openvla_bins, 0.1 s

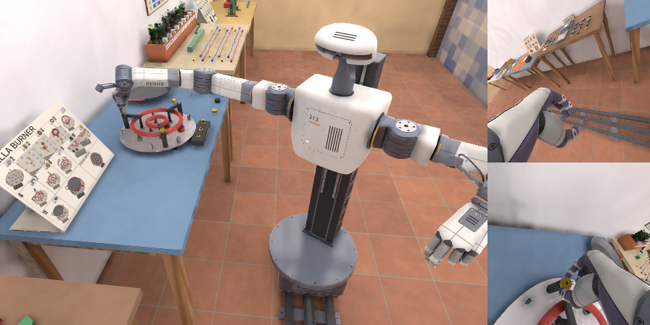R -552 -236 1420, 1 78 63, -63 -48 61, 9, tips 16 29 125, 16 64 126, 7 43 71, -10 40 63, -21 39 56. L 435 204 693, 0 77 63, 83 -35 43, 25, tips 15 -27 124, 24 -67 126, 7 -67 126, -10 -40 66, -21 -40 60. Base. Camera 819, -1 -78 -63

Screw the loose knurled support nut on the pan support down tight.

128 128 128 128 128 128 43 128 127 128 128 129 128 128 128 128 128 128 128 128 128 128 128 128 128 128 128 128 66 128 128 128 128 128 128 128 128 128 128 128 128 128 128 128 128 128 128
